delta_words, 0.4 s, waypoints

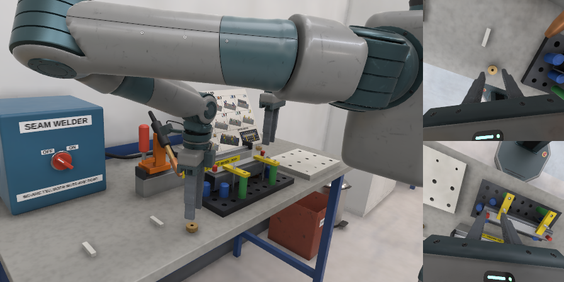R 219 285 1019, 0 100 0, -53 0 -85, 38. L -21 382 681, 1 100 0, 27 0 96, 45. Base. Camera 444, 2 28 96, 100 -6 0

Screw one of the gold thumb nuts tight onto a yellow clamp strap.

R right 10 up 11 away 96 ccw 31 L left 2 down 16 near 4 tipaway 0 B500500500
